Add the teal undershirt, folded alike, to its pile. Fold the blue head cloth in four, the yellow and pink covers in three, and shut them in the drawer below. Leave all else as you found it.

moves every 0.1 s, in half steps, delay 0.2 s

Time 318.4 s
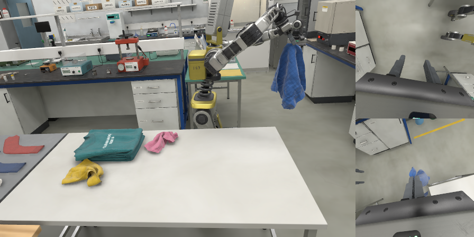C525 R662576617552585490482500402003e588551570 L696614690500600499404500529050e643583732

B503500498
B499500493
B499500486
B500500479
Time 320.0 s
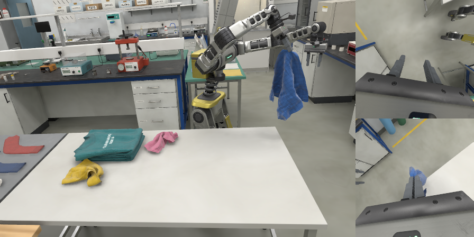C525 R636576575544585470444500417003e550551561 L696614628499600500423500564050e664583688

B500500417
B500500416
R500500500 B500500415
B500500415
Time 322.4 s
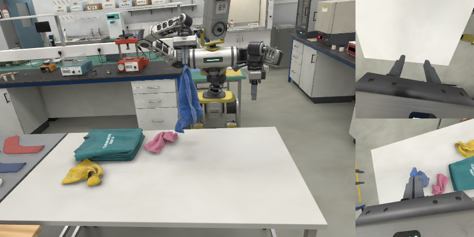C525 R505576553494585447401500512003e453551623 L579613524500600500522500598050e618583580

hold
hold
hold
hold
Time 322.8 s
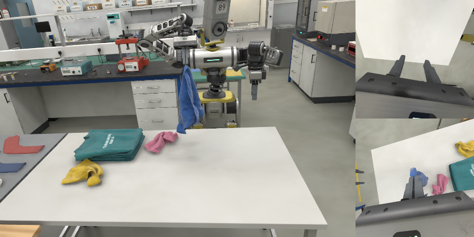C525 R505576553494585447401500512003e453551623 L580613524499600500522500598050e618583580

hold
hold
hold
hold
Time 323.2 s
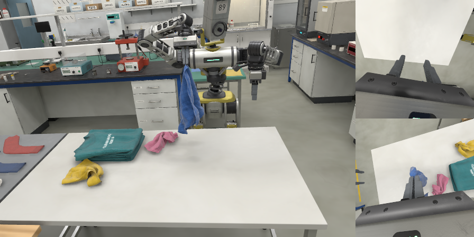C525 R505576553494585447401500512003e453551623 L580613524499600500522500598050e618583580

hold
hold
hold
hold
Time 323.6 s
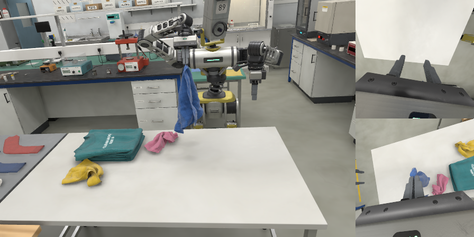C525 R505576553494585447401500512003e453551623 L580613524499600500522500598050e618583580

hold
hold
hold
hold
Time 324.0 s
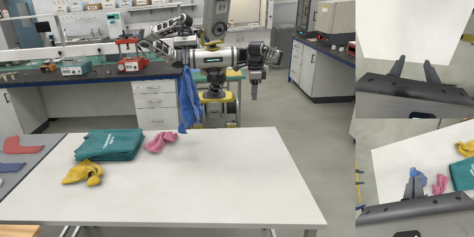C525 R505576553494585447401500512003e453551623 L580613524499600500522500598050e618583580

hold
hold
hold
hold
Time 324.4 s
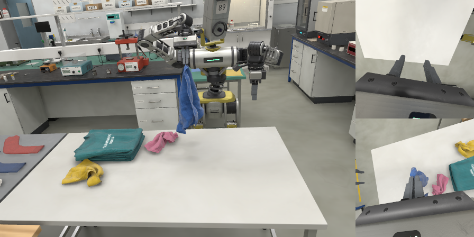C525 R505576553494585447401500512003e453551623 L580613524499600500522500598050e618583580

hold
hold
hold
hold
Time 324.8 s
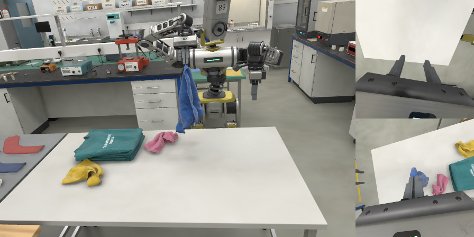C525 R505576553494585447401500512003e453551623 L580613524499600500522500598050e618583580

hold
hold
hold
hold
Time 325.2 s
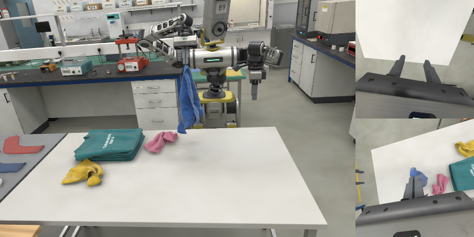C525 R505576553494585447401500512003e453551623 L580613524499600500522500598050e618583580

hold
hold
hold
hold
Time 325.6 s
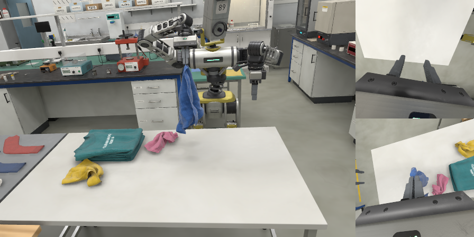C525 R505576553494585447401500512003e453551623 L580613524499600500522500598050e618583580

hold
L496508511501496506500
L491518525499492514503e544512504
L485530538500488522500e565526513
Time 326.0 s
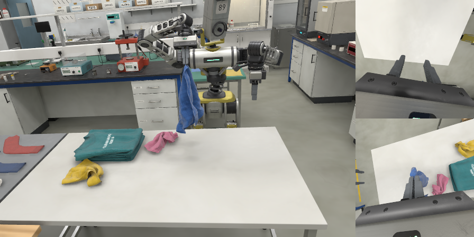C525 R505576553494585447401500512003e453551623 L580613524499600500522500598050e618583580

L479536547501486529503
L474540550502484533500
L474536550502484533500
L472536552502484533500
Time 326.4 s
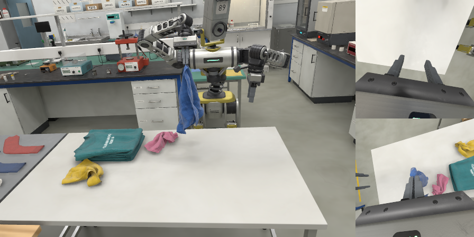C525 R505576553494585447401500512003e453551623 L576619532485599499514503599054e630589583

L472536550502484533504
L470536547502484531500
L469536545502484531500
L469534545502484533500
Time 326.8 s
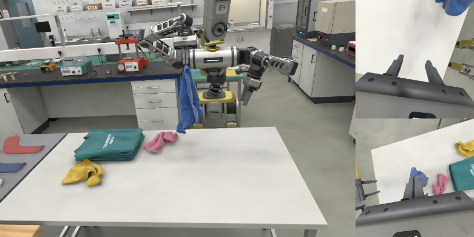C525 R505576553494585447401500512003e453551623 L570627543462592497501504600058e643600589

L469534545502484533500
L467534543498484532500
L466534540496486532503e536530544
L466532538492486531500
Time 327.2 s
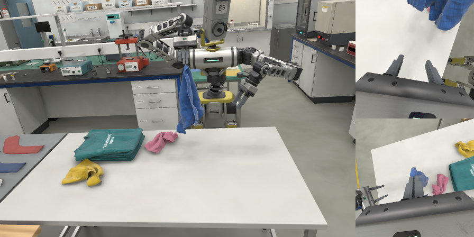C525 R505576553494585447401500512003e453551623 L564635552442581491487501599058e653610597

L466530538490486531500
L464532538490486531500
L460530537490486533500
L460528537490486533500
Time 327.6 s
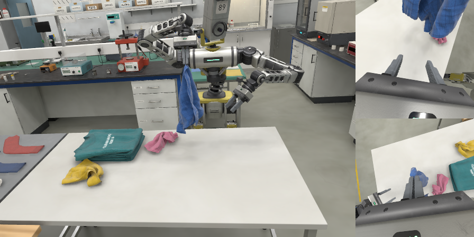C525 R505576553494585447401500512003e453551623 L556642561426565480476503597061e659617606

L458528537490486531500
L456528536490488531500
L459526535490488531500
L464524530490488529500
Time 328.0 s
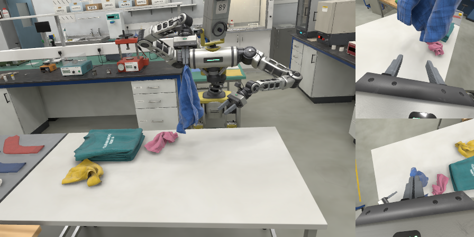C525 R505576553494585447401500512003e453551623 L548648569416544468465503594061e660627614

L467522524491488525500
L474518517492490519500
L483512513496494511500
L493506507497496506500
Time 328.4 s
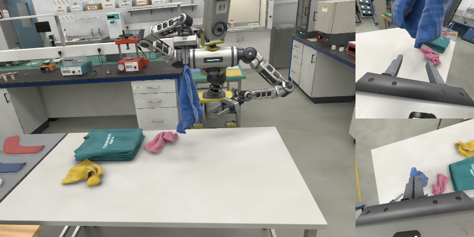C525 R505576553494585447401500512003e453551623 L539654576412521457456500590061e652648630

hold
L500500500500500500500
hold
hold
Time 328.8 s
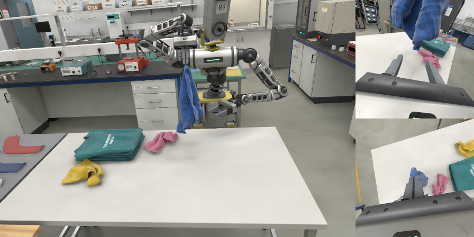C525 R505576553494585447401500512003e453551623 L537655577413517454454500589061e650651633

R500500498500506498500 L504500503500498500500
R498498498501512494500 L509500506500496500503
R497498495500518490500 L515498509500494500500
R495498493500522488500 L518496510500492500505
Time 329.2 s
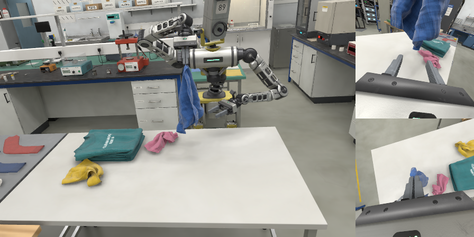C525 R505576553494585447401501513003e453551623 L537655577413517454454500589061e650651634

R496498491501524486500 L520498512500490500500
R497496493501524486500 L520498512500490500503
R497496493499524485500 L518496510500490500500
R497496493499524485500 L518496510500490500500
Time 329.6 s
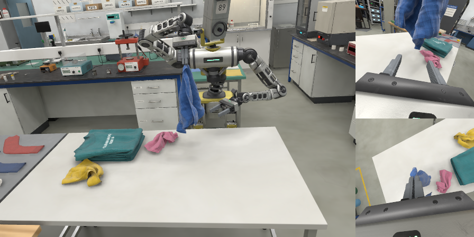C525 R504575551493586449404509528003e454551622 L541654580416517449449500586066e651652641

R497498493501524486500 L517498509500490500500
R497498493501524486500 L515498509500490500505
R497498493501524486500 L513496509500490500500
R497498493501524486500 L513498507500490500500
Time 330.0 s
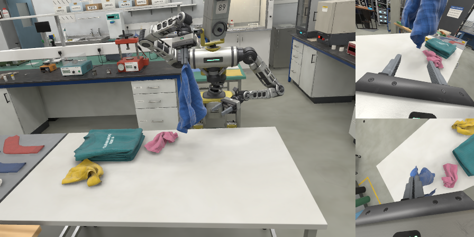C525 R504575550493586450413519545003e455551621 L545654582420518443442500582069e651654650

R497496493501524486500e508492502 L511498506500490500500
R497496493501524486500 L509498506500490500505
R499496494501524486500 L507496505500490500500
R499498494500524488500 L507496505500490500500
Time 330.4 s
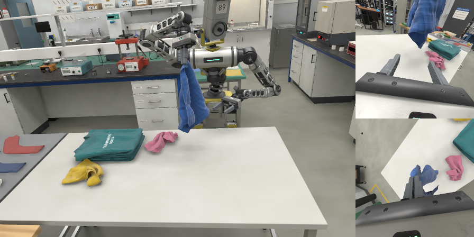C525 R503574549493587452424527560003e456550621 L548653583424518438437500577074e649655658

R499498494500524488500 L505498505500490502500
R499496494498524487500 L504498503500488502503
R499496494498526487500 L502496502500488500500
R497496493498526487500 L502496502500490500500
